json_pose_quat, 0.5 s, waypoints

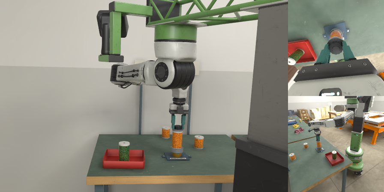R 683 -301 1020, 0 0 -100, -45 -89 0, 41. Base. Camera -386 524 1376, 86 -49 -15, -49 -87 3
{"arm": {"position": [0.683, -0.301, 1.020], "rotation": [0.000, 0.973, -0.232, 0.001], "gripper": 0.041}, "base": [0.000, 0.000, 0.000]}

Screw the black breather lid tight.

{"arm": {"position": [0.683, -0.300, 1.017], "rotation": [0.000, 0.883, -0.470, 0.000], "gripper": 0.031}}
